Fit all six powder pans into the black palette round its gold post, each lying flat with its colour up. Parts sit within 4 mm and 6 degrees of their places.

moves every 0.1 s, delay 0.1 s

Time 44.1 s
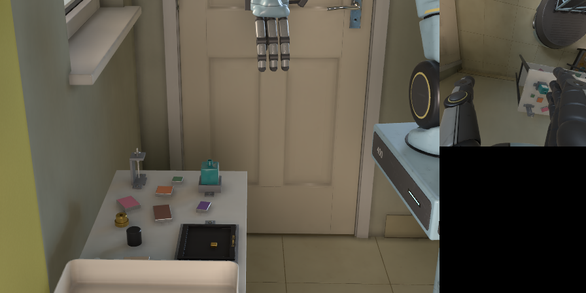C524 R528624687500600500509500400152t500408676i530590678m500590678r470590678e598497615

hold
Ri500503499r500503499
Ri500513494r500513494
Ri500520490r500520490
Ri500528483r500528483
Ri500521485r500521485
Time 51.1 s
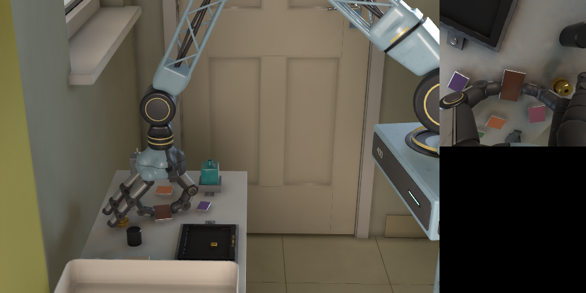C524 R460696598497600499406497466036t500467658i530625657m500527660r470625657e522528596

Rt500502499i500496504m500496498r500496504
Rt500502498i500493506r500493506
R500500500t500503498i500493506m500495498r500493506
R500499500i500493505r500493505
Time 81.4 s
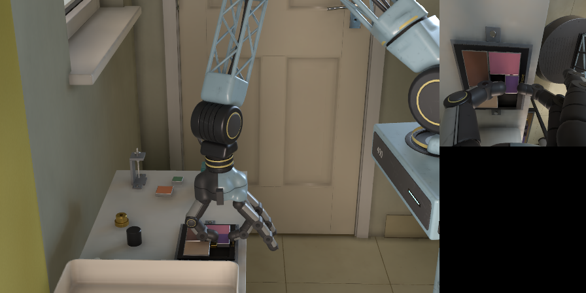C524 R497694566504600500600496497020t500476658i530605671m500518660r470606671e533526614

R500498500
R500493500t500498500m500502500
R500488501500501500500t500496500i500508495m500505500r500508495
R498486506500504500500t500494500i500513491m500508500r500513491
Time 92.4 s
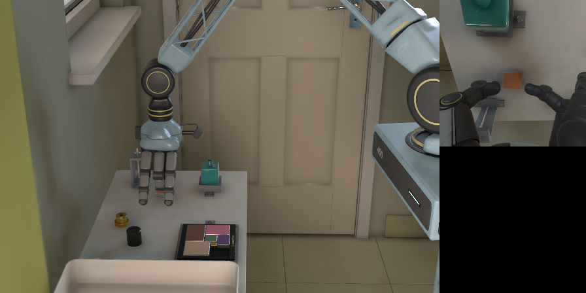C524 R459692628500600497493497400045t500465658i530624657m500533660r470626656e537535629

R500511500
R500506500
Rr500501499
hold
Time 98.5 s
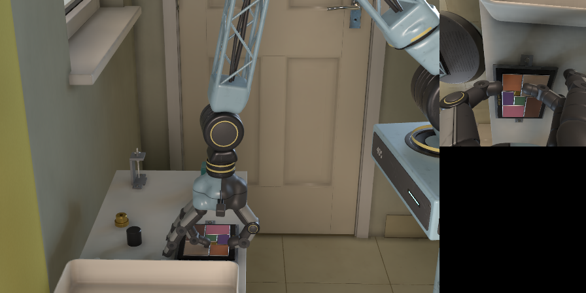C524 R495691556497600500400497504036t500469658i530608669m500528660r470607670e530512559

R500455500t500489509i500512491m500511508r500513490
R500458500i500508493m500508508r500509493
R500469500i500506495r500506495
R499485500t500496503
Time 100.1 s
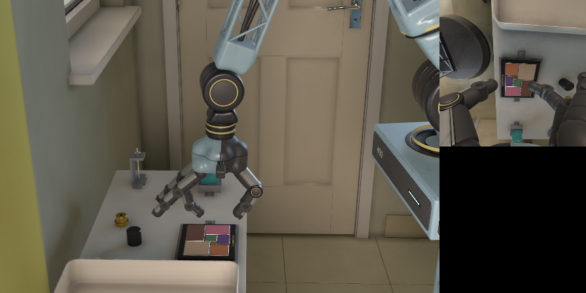C524 R495671556497600500400497504059t500458666i530624657m500540669r470624657e549499561

done
